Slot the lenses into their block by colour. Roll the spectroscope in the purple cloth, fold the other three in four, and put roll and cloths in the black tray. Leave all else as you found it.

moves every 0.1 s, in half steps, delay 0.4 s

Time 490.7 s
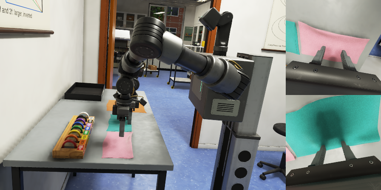C515 R491615546500600500496500600048e497512597 L486603480500600500505500400048e504500431

R500504500
R500504500500500500496
hold
hold
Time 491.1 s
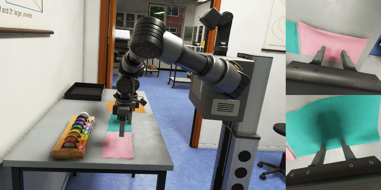C515 R491615546500600500495500600048e497512597 L486603480500600500505500400048e504500431

hold
R502506501500500500496
hold
R502504501501500498496
hold
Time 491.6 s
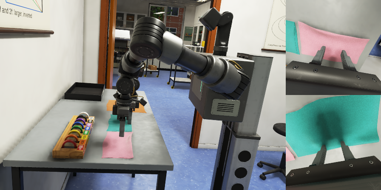C515 R491615546500600500495500600044e497512597 L486603480500600500505500400048e504500431

R500504500500500500497
hold
R499506502500500500497
hold
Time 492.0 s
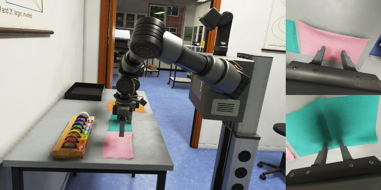C515 R491615546500600500495500600037e497512597 L486603480500600500505500400048e504500431

R499504502501500498496
hold
R500506500500500500495
hold
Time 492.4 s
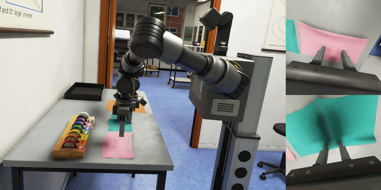C515 R491615546499600500495500600032e497512597 L486603480500600500505500400048e504500431

R502504501500500500496
hold
R499504502500500500495
hold
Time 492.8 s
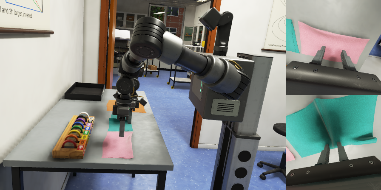C515 R491615546500600500495500600024e497512597 L486603480500600500505500400048e504500431

R499506502500500500495
hold
R499504502501500498496
hold
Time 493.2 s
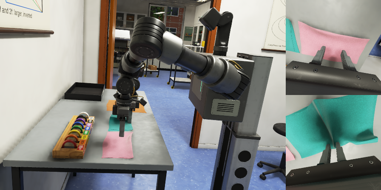C515 R491615546500600500495500600017e497512597 L486603480500600500505500400048e504500431

R500506500500500500496
hold
R502504501
hold
